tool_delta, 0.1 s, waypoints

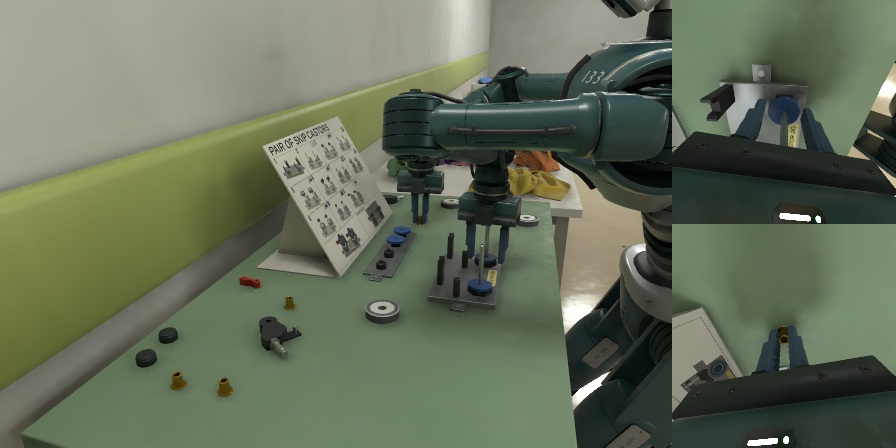R 200 424 1211, 0 100 1, 94 0 -34, 13. L 287 406 924, 0 100 1, 87 1 -50, 50. Base. Camera 1290, -1 34 94, 100 4 0

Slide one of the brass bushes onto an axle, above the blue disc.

R500500499500500500487 L500500499499499500501 B499500500
